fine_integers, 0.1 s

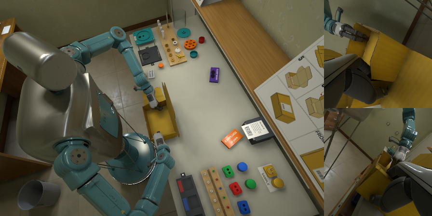R 328 -127 29, 0 27 -96, 1 96 27, 4, tips 16 40 122, 22 58 124, 5 59 124. L 391 89 20, 41 -1 -91, 9 100 3, 0, tips 16 -37 124, 21 -50 125, 5 -49 123. Base. Camera 388 -440 993, 1 47 -88, 96 -26 -13
32789,-12669,2877,-184,-31095,-4254,390,1586,3969,12238,2174,5834,12388,454,5882,12393,39073,8908,2033,1348,27164,109,0,1604,-3734,12372,2120,-4981,12530,504,-4888,12349,0,0,0

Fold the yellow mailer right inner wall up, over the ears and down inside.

32744,-12381,2717,-120,-31342,-720,0,1990,6902,10743,2019,4123,11634,455,4871,11936,39216,9285,1423,1342,27220,312,0,1520,-6207,11281,1893,-3316,11707,504,-4541,12164,1,7,0
